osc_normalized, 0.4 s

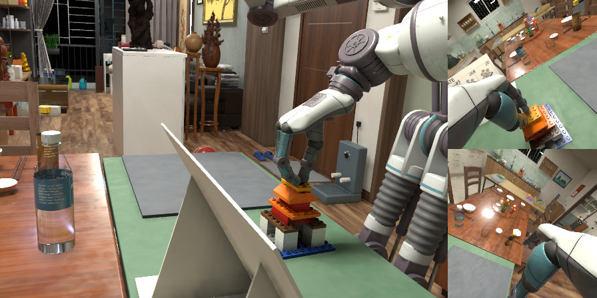R 639 -187 513, 0 0 -100, 100 0 0, 119, tips 21 -14 152, 30 130 154, 6 130 155. L 479 322 149, -2 -1 -100, -98 -20 2, 2, tips 21 -47 154, 34 -69 154, 9 -72 155. Camera 779 1088 398, -19 -95 -25, -98 18 5

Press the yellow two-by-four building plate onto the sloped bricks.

[0.000, 0.000, 0.000, 0.000, 0.000, 0.000, -1.00, 0.000, 0.000, 0.000, 0.000, 0.000, 0.000, 0.000, 0.000, 0.000, 0.001, 0.002, -0.078, 0.000, 0.000, 0.000, 1.00, 0.000, 0.000, 0.000, 0.000, 0.000, 0.000, 0.000, 0.000, 0.000]
